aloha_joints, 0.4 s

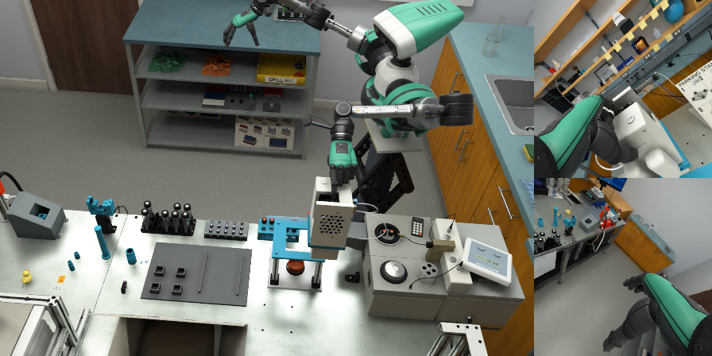R joints 104 40 -68 78 -109 93 -145, 574 -205 503, 0 0 -100, 100 0 0, 96, tips 15 -12 123, 21 106 124, 4 106 125, -13 107 122, -28 104 102. L joints 12 130 -8 108 70 -86 94, 375 590 485, 6 37 -93, -16 -91 -38, 43, tips 15 -7 125, 15 -84 126, 6 -45 63, -10 -43 56, -22 -41 51. Torso joints 429. Base. Camera 705 1531 1468, -11 -71 -70, -99 11 4
[0.205, 2.272, -0.143, 1.876, 1.216, -1.497, 1.644, 0.45, 0.015, -0.007, 0.125, 0.015, -0.084, 0.126, 0.006, -0.045, 0.063, -0.010, -0.043, 0.056, -0.022, -0.041, 0.051, 1.806, 0.691, -1.179, 1.369, -1.903, 1.619, -2.534, 1.00, 0.015, -0.012, 0.123, 0.021, 0.106, 0.124, 0.004, 0.106, 0.125, -0.013, 0.107, 0.122, -0.028, 0.104, 0.102, 0.429, 0.000, 0.000, 0.000]

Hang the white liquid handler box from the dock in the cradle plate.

[-0.051, 2.313, 0.155, 1.855, 1.283, -1.615, 1.762, 0.29, 0.017, -0.042, 0.118, 0.018, -0.055, 0.121, 0.006, -0.045, 0.063, -0.010, -0.043, 0.056, -0.022, -0.041, 0.051, 1.807, 0.694, -1.178, 1.373, -1.902, 1.621, -2.533, 1.00, 0.015, -0.012, 0.123, 0.021, 0.106, 0.124, 0.004, 0.106, 0.125, -0.013, 0.107, 0.122, -0.028, 0.104, 0.102, 0.429, 0.000, 0.000, 0.000]
